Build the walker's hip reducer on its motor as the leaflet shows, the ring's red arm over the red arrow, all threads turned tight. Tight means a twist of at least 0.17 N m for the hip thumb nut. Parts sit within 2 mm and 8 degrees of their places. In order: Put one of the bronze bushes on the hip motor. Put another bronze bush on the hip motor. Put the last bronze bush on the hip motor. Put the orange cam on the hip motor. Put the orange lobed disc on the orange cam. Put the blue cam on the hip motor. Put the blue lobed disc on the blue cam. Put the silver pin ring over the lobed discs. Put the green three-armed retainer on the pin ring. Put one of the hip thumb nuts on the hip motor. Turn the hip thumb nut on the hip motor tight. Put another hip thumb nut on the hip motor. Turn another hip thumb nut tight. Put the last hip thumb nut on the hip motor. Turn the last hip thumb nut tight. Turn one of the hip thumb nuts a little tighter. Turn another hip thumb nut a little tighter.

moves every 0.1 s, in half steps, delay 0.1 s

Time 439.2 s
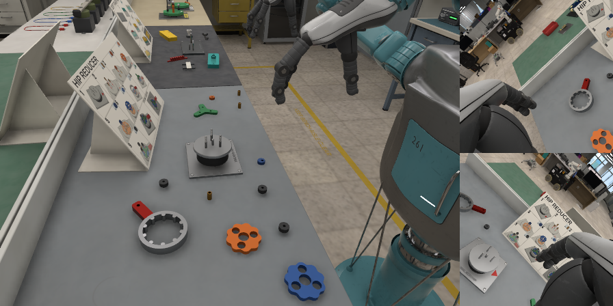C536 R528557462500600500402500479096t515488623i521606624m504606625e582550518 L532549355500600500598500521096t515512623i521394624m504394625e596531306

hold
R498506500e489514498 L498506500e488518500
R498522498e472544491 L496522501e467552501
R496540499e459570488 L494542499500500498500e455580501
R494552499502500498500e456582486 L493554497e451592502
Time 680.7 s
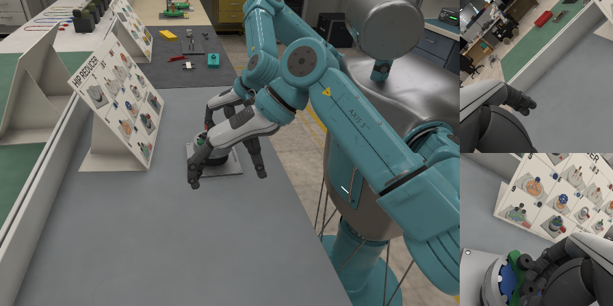C536 R495616430500600500417500556016t515532624i523563625m506561625e522545484 L501588351499600500598501518096t515512623i521394624m504394625e567572304

hold
hold
Rt502511497i499496499m499494498
Rt501504499i500498500m500498499
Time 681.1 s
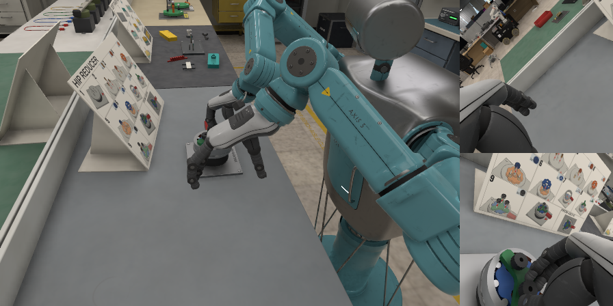C536 R495616430500600500421500561015t515532624i523563625m507561625e522545484 L501589351499600500598501518096t515512623i521394624m504394625e567572304

Rt500499500i500501500m500501500
Rt500499500i500501500m500502500
Rt500498500i500502500m500502500
Rt500498500i500503500m500503500
Rt500498500m501504500
Ri500501500
Ri500499500m501505501
hold
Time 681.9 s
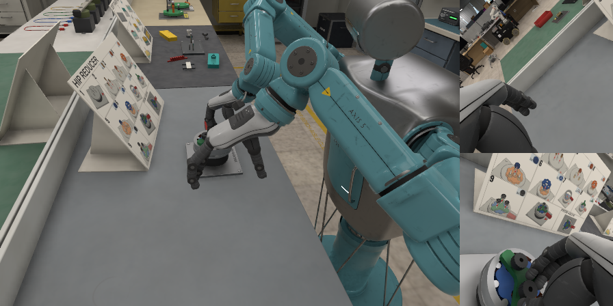C536 R495616430500600500421500561022t515528624i524566625m507564624e522545484 L501588351499600500598501518096t515512623i521394624m504394625e567572304

R498502500500494500500m500505501
R498502500500456500500
R498502500500412500500
R498502500500388500500m500505502e501518606
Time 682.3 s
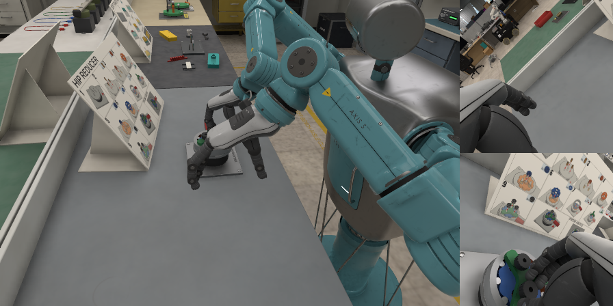C536 R495616430500600500406500534023t515528624i524565625m507565624e522546492 L501589351499600500598501518096t515512623i521394624m504394625e567572304

R498502500500382500500m500504502
R500500500500382500500t501499500m500501501e506544617
R502500500498384498500m501500500
R501504496498394498500e504556579
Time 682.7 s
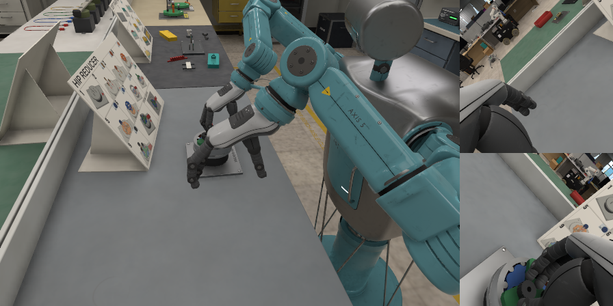C536 R495616431500600501413501451023t515527624i524565625m506565625e523554515 L501588351499600500598501518096t515512623i521394624m504394625e567572305

R497504496498404500500
R498502498500410500500m500503501
R500500500500412498500i500501500
R500500500498412498500
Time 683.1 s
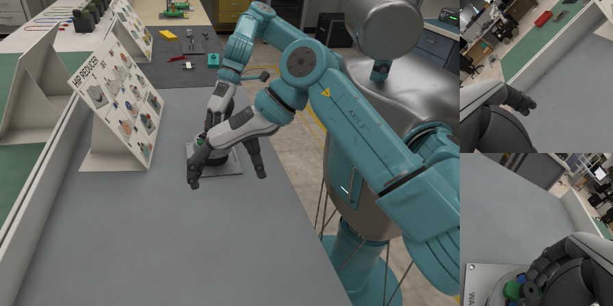C536 R495616430500600501463501407025t516527624i524565625m507568625e521565522 L501588351499600500598501518096t515512623i521394624m504394625e567573304

R498500500498408500500i500501500
R498500500500402500500i500501500
R500502498500394500500
R502502498500386500500t500499500e461528418
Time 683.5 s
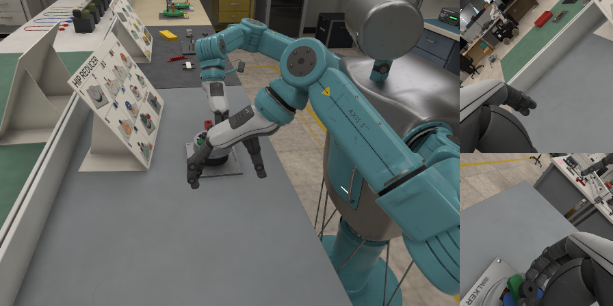C536 R494616430500600500523500403025t516527624i524566625m507568625e516574519 L501588351499600500598501518096t515512623i521394624m504394625e567573304

R502502498500382500500
R500500498500382502500
R500500500502396502500t499503500i500497500m500496500e484500399
R502500500502440500500t499505500i500496500m500495500
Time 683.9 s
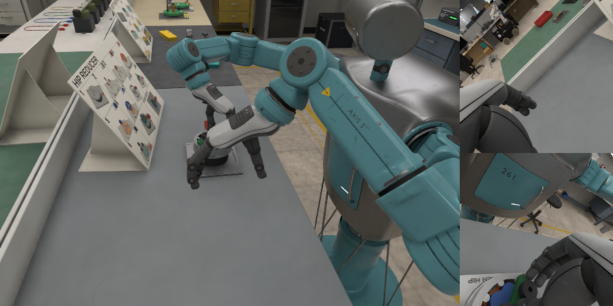C536 R494616430500600499588499453026t516526624i524567625m507568625e509580499 L501589351499600500598501518096t515512623i521394624m504394625e567573304

R500498500502480502500m500495500
Rt500502499i500501500m500500499
R500500500t501506498i500499499m499499498
Rt501509497i499497499m499497498
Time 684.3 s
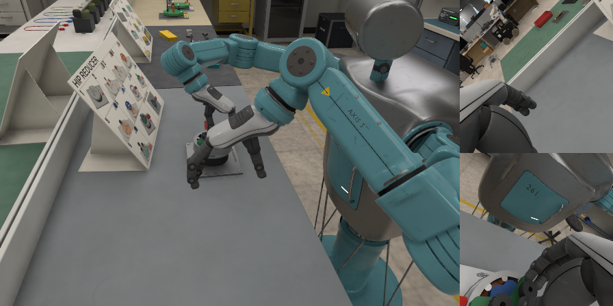C536 R494616430500600499595500469020t515530624i524564625m507564625e508579491 L501589351499600500598501518096t515512623i521394624m504394625e567572304

R502500500502514500500t501506499i500498500m500498500
R502500500500558500500m500499500
R500500500500598500500t501507498i500498499e518494596
R500500502500616500500t502509497i499497499m500498499
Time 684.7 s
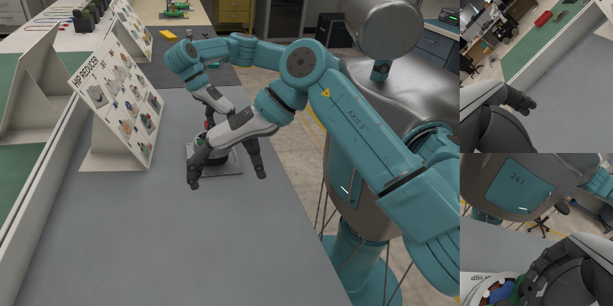C536 R494616430500600500583500444017t514530624i524563625m506562624e509579496 L500589351499600500598501518096t515512623i521394624m504394625e567573304

R502500502500618500500t503510497m500497499
R502500502498616500500t503511497i499495499e543466589
R502498500498612500500t504512497m500497499e547442568
R502498500496602501500m500497499
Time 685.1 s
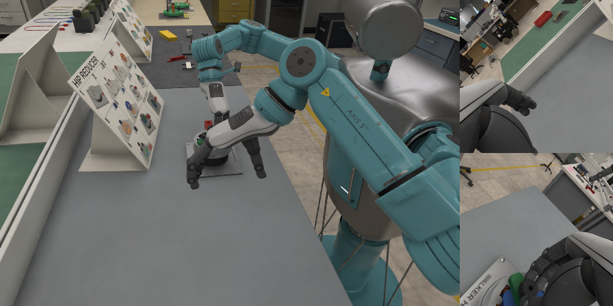C536 R494616431500600502502502400016t514532623i523563625m506561624e518571520 L501588351499600500598501518096t515512623i521394624m504394625e567572304

R504500497496592501500t504513496i499493498m500495498
R504500497498588500500e527438501
R502498498498588500500m500495499
R502498498498588500500
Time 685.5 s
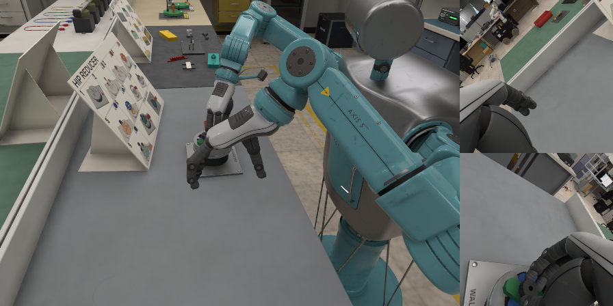C536 R494617431500600501440501420015t514532623i523563625m506561624e524559521 L501589351499600500598501518096t515512623i521394624m504394625e567572304

R502500498500596500500
R502500498500610500500
R500502498500618500500
R500502498500620500500e494458383
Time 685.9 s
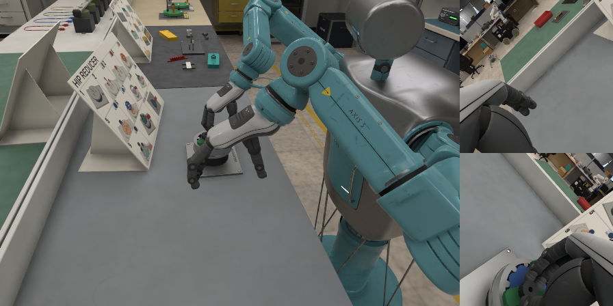C536 R495616431501600500401501484015t514532623i523562625m507561625e523549506 L501589351499600500598501518096t515512623i521394624m504394625e567572304

R500500498500620502500
R500500498502618502500e501482384
R500500498502584502500
R500502500500538502500t505514496m499494497
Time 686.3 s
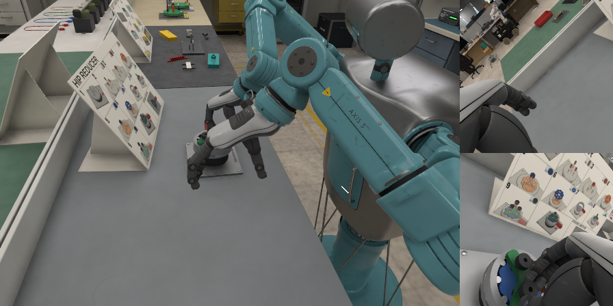C536 R495616430500600500416500554015t514532623i523562625m507561625e523545488 L501589351499600500598501518096t515512623i521394624m504394625e567572304

hold
hold
hold
hold
Rt503509498i500496499m500497499
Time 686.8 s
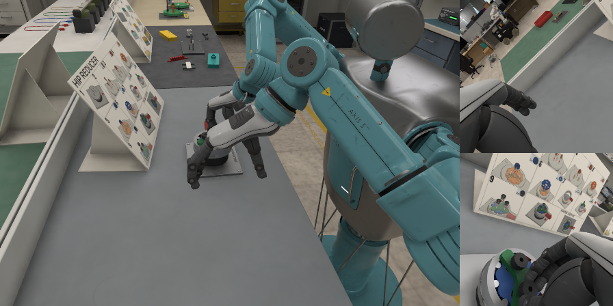C536 R495616430500600500421500561018t514530624i524564625m506561624e523544483 L501589351499600500598501518096t515512623i521394624m504394625e567572304

Rt501502500i500499500m500499500
Rt500499500i500501500m500501500
Rt500499500i500502500m500502500
Rt500498500i500502500m500503500
hold
Rm500503500
hold
Rm500503501
Rm500504501
R498500500500486498500
R498502500500442498500
R498502500500402500500e500508590
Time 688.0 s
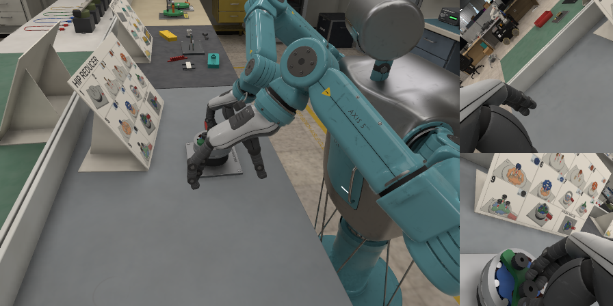C536 R495616430500600500416500554021t514528624i524565625m506563624e523545488 L501589351499600500598501518096t515512623i521394624m504394625e567572304

R498502500500384500500m501505502
R498502500500382500500e502538618
R500500500498384498500m500499500
R502502500498388498500e505556595
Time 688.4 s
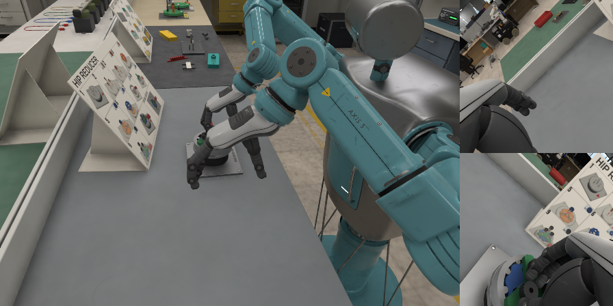C536 R494616430500600501401500485023t515528624i524565625m506566625e523549505 L501589351499600500598501518096t515512623i521394624m504394625e567573304

R500504498500396500500
R500502498500406500500m501502501
R498502498498410498500m501502501
R498500500498412498500i500501500m500502501
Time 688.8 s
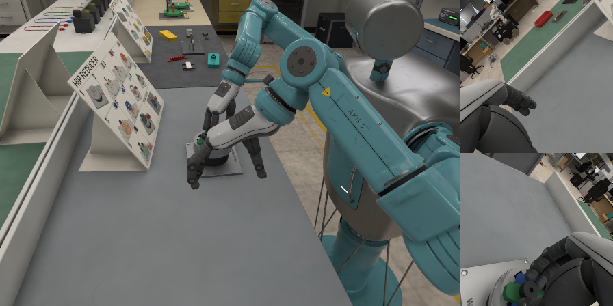C536 R495616430500600501446501416022t515528624i524565625m507564624e522563522 L501589351499600500598501518096t515512623i521394624m504394625e567573304

R498500500498412500500t500499500
R500500500500408500500
R500500500500400500500i500501500m500501500
R500500498500392500500m500501500e460538433
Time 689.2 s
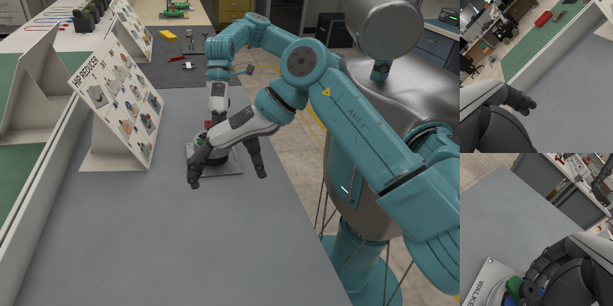C536 R494616430500600501510501400024t515527624i524566625m506566625e516575518 L501588351499600500598501518096t515512623i521394624m504394625e567572304

R500502498500384500500i500501500
R500502498500382500500t501499500e464516393
R500502500500382500500
R502498500502408502500t500504500i500496500m500495500
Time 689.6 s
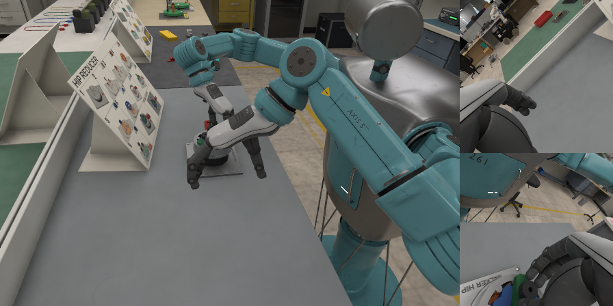C536 R494617430501600499574499433025t515527624i524567625m506567625e510579503 L501588351499600500598501518096t515512623i521394624m504394625e567573304

R502500500502454502500t500504500
R500500500t500504500i500496500
Rt500501500i500501500m500500499
Rt501506498i500499499m500499498
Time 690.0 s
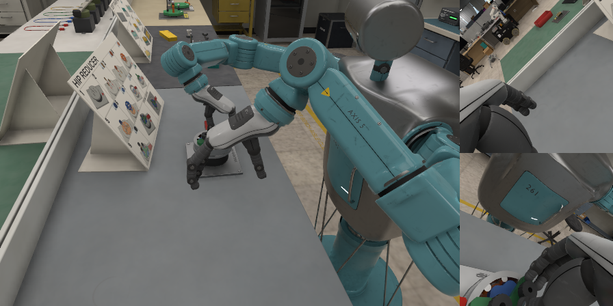C536 R494616430501600499595499469019t515529624i524563625m506562625e508580491 L501588351499600500598501518096t515512623i521394624m504394625e567572304

Rt501507498i499498499m500498499
R500500500502526502500t501505499i500499500m500499500e502492522
R500500500502572502500t500506499i500498500m500498500
R500500502500606500500t501508498e521492604
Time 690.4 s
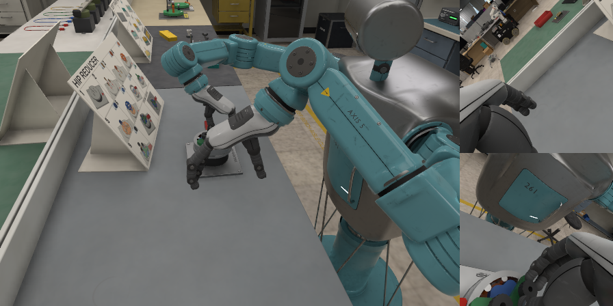C536 R494616430499600501590501456018t515530624i524563625m506562624e509579497 L501589351499600500598501518096t515512623i521394624m504394625e567573304

R500500502498616500500t502509498i499497499m500497499
R500500502498616500500t503510497i499496499e539478600
R502500502498616500500t503511496i499495498m499496498
R502500500498610498500t504512496e545440560
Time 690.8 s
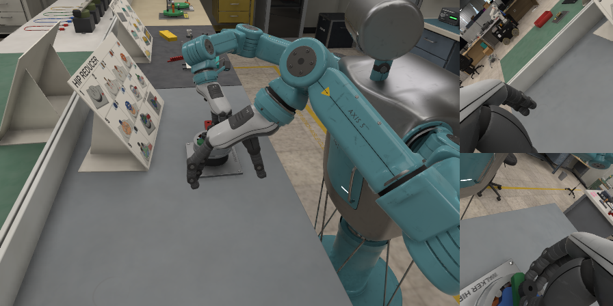C536 R494617430499600502526502404016t514531624i524563625m507561624e516574518 L501589351499600500598501518096t515512623i521394624m504394625e567573304

R502498500496598499500t504513496i499493498m500494498
R502498500498590500500m500495499
R504498497498588500500
R504498497498588500500
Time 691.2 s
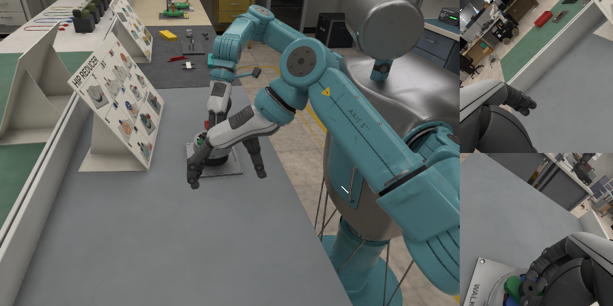C536 R494617431501600501464501407015t514532623i524563625m506560624e522564522 L501589351499600500598501518096t515512623i521394624m504394625e567572304

R504500497500590500500
R502500498502600502500e488468441
R500502500502612502500
R498504500500618500500
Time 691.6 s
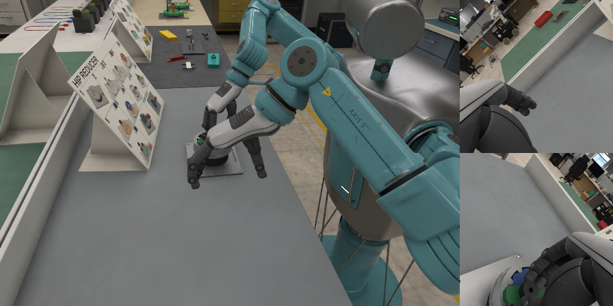C536 R495616430500600500409501459015t514531623i524562625m506561625e522553510 L501589351499600500598501518096t515512623i521394624m504394625e567573304

R500504500500620500500e493462383
R500500498500620500500
R500500498502612502500e500484392
R500502500502570502500
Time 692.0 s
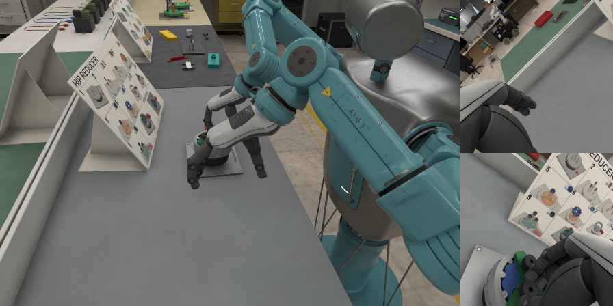C536 R495616430500600499410501543015t514531623i524562625m506561625e521547487 L501588351499600500598501518096t515512623i521394624m504394625e567573304

R500502500502528500500
hold
Rt504513497m500493497
Rt503510498i499496499m500494498
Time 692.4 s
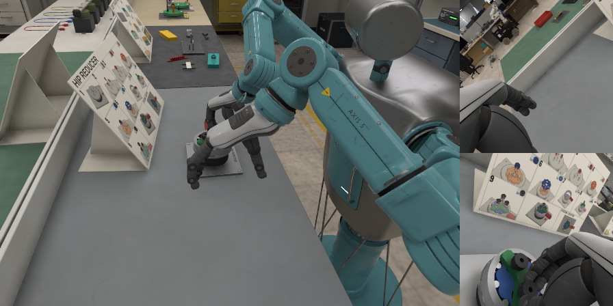C536 R495616430500600501421500562015t514531623i524562625m506561625e521547483 L501589351499600500598501518096t515512623i521394624m504394625e567573304

Rt501503499i500499499m500498499
R500502500498500500500t500499500i500501500m500501500
Ri500501500m500502500
Rt500498500i500502500m500503500
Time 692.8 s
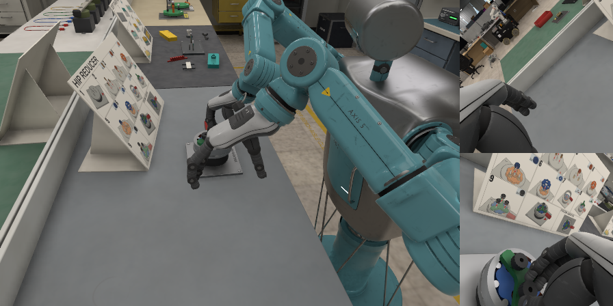C536 R495616430500600500421500562017t515530624i524563625m507562625e522547484 L501588351499600500598501518096t515512623i521394624m504394625e567573304

Ri500502500
Rt500498500
R498502500t500499500m500503501
R498502500500492500500m500504501
R498502500500452498500
R496502501500408498500e499508586
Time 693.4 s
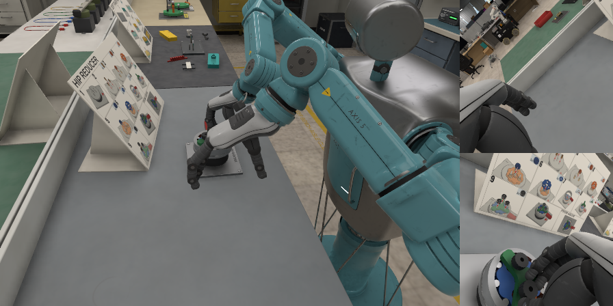C536 R495616430500600501417500556021t514528624i524565625m506563624e521547487 L501588351499600500598501518096t515512623i521394624m504394625e567573304

R496502501498386498500m500505501
R498502500498380500500e504536618
R500502500498382500500m500501500
R502500498498386500500e510550598
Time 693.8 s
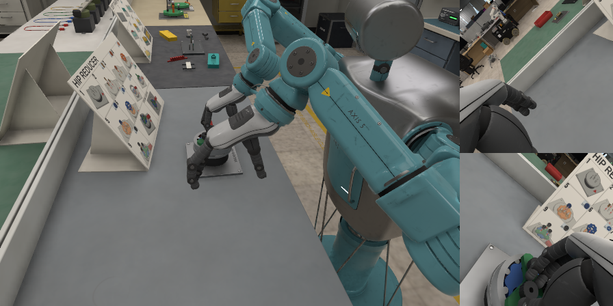C536 R494617431501600501401501489023t515528624i524565625m506566625e521551505 L501589351499600500598501518096t515512623i521394624m504394625e567573304

R499504496500394500500
R497504496500402500500
R498502498500406498500m501505502
R498498500498410498500
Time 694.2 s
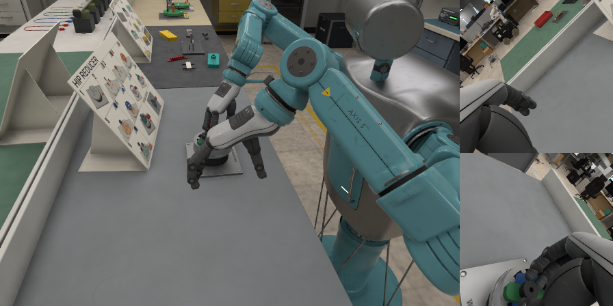C536 R495617430500600501437501423022t514528624i524565625m506565625e522561521 L501589351499600500598501518096t515512623i521394624m504394625e567573304

R498500500498412498500t500499500i500501500m500501500
R498502498500406500500
R500500498500398500500
R500500498500392500500
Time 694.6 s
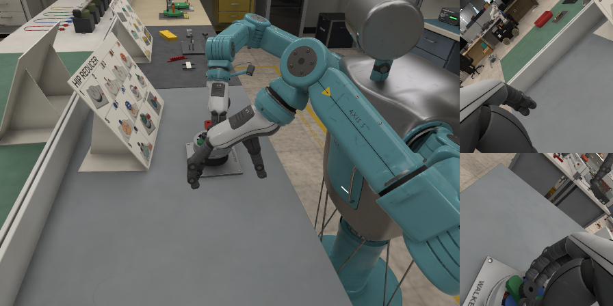C536 R494617430500600501508501400025t514527624i524566625m506567625e516575518 L501588351499600500598501518096t515512623i521394624m504394625e567572304

R500500500500386500500i500501500e462526416
R502502500500384500500
R500500498500382500500t500499501e473508385
R500500498500404500500t500503501i500497501m500495500
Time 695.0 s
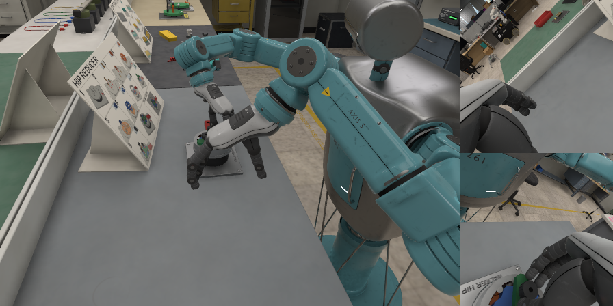C536 R494616430500600500573500431025t515528624i524567625m506567625e510580504 L501589351499600500598501518096t515512623i521394624m504394625e567573304

R502500498502450502500
Rt500505500i500496500m500495500
R500500502502498502500t501503499i500499499m500500499
Rt501510497i499497498m500498498
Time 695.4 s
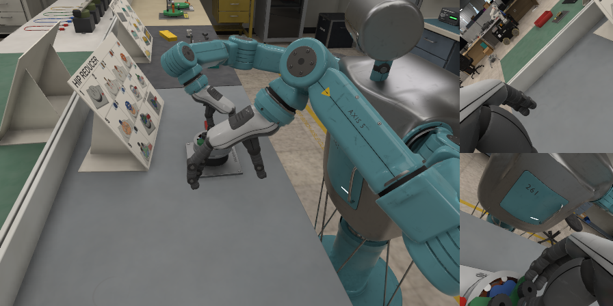C536 R494616430500600500595499469019t514529625i524564626m506562625e508580491 L501588351499600500598501518096t515512623i521394624m504394625e567572305

R500500500t502517495i499494498m500495498
R500500500500522500500t503521493i499491498m500492497
R500500500500568502500t503522492i499491497e510494567
R502500502500604502500i498491497
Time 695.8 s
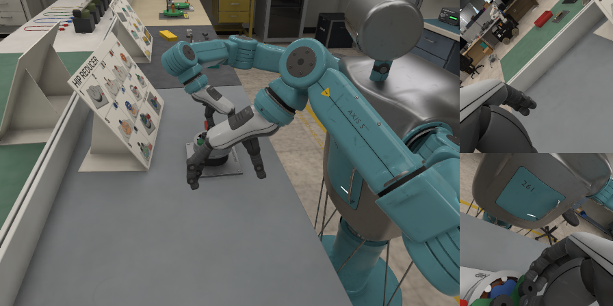C536 R494617430500600500591500458015t514532624i524562625m507560624e508580492 L501589351499600500598501518096t515512623i521394624m504394625e567573304

R502500502500616500500i498491497e531486610
R502500502500618498500t505520493m499493497
R502500500498616498500e542466585
R502500500498610500500e543444561
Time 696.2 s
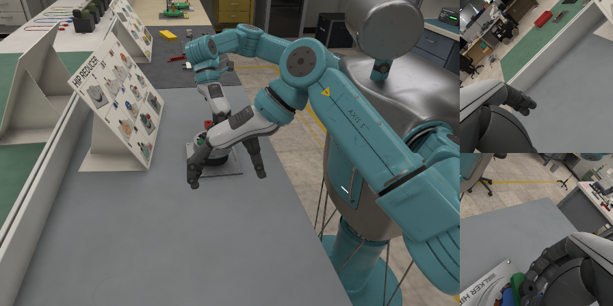C536 R494617430500600501528501404014t513533624i524562625m506561624e514577513 L501589351499600500598501518096t515512623i521394624m504394625e567572304

R502498500498600500500
R502498498498592500500
R502500498498588500500
R502500498498588500500e516442480
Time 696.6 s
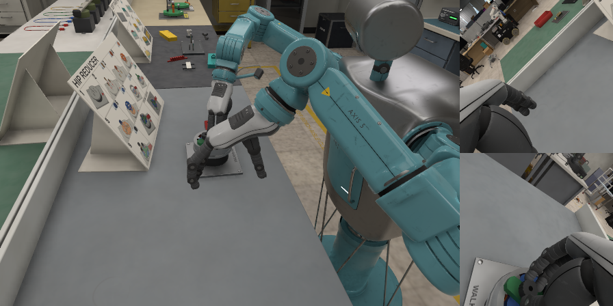C536 R494617431500600501458501409014t513532624i524562625m506560624e521566522 L501588351499600500598501518096t515512623i521394624m504394625e567573304

R502500498498590500500
R502500498500600500500
R500502498500612500500t508520493
R498504498500618500500
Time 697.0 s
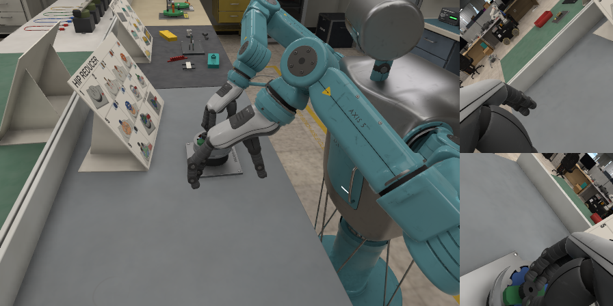C536 R495616430500600500410500457014t511533624i524562625m507561624e523554515 L501588351499600500598501518096t515512623i521394624m504394625e567573304

R498502498500620500500
R500500498500620500500e496472380
R500500498500614500500t508520492
R500502500502578500500
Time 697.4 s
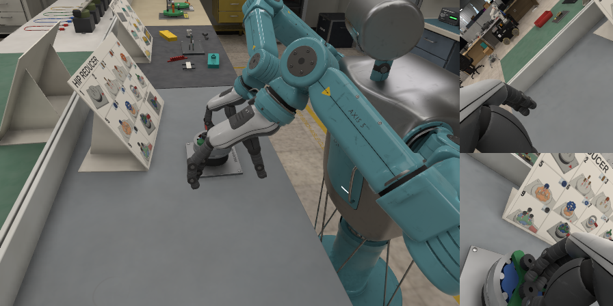C536 R495616430500600500413500550014t511533624i524562625m507562624e522546487 L501588351499600500598501518096t515512623i521394624m504394625e567572304

Rt511520493
R498502502500508500500
hold
R498502502t506516495i499493498m499492497
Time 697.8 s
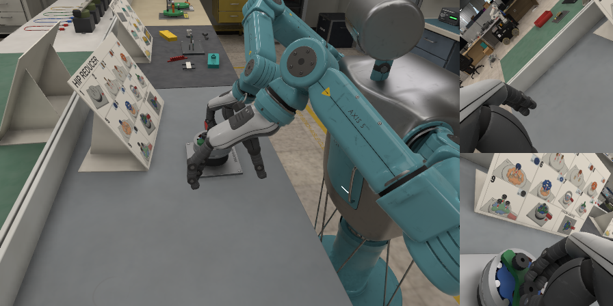C536 R495616430500600501421499561014t514533623i524562625m506562624e522546483 L501589351499600500598501518096t515512623i521394624m504394625e567572304

Rt502506498i499497499m500497499
Rt499500500i500501500m500501500
Rt499499500m500502500
Rt500499500i500502500m500503500
Rt500498500i500502500m500504500
Ri500502500
Rm500505501
